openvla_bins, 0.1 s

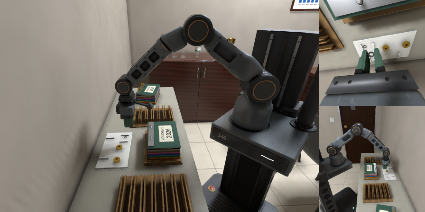R -137 78 835, 0 88 47, 4 47 -88, 15. Base. Camera 569, -1 -89 -46

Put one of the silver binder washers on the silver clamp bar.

144 126 128 128 128 128 1 128 128 128
